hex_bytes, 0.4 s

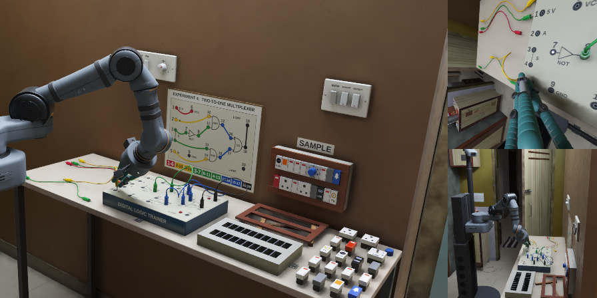R -313 593 1551, -48 68 56, 87 30 38, 15. Base. Camera 682, 2 28 96, 100 -7 0

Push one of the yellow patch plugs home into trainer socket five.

79580786E7CB77E7FEFF7800800800
